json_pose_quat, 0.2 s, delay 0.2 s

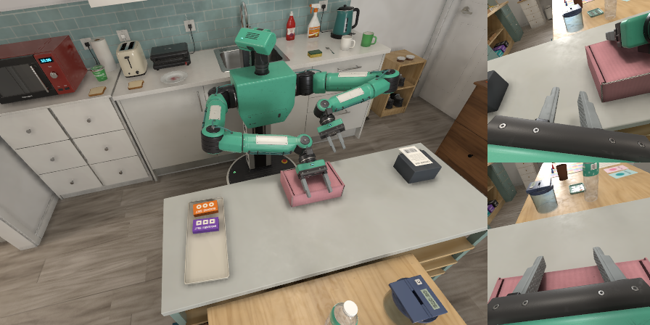R 745 27 77, 90 0 -43, -1 -100 -1, 76. L 560 203 104, 90 0 -43, -19 -89 -40, 30. Base. Camera 1289 -339 842, -72 11 -69, 23 97 -8
{"right": {"position": [0.745, 0.027, 0.077], "rotation": [0.003, -0.846, 0.006, -0.533], "gripper": 0.076}, "left": {"position": [0.560, 0.203, 0.104], "rotation": [0.121, -0.822, 0.195, -0.521], "gripper": 0.030}, "base": [0.000, 0.000, 0.000]}

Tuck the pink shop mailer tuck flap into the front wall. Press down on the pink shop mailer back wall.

{"right": {"position": [0.740, 0.021, 0.110], "rotation": [0.016, -0.834, -0.032, -0.551], "gripper": 0.030}, "left": {"position": [0.562, 0.297, 0.106], "rotation": [0.207, -0.772, 0.315, -0.513]}}
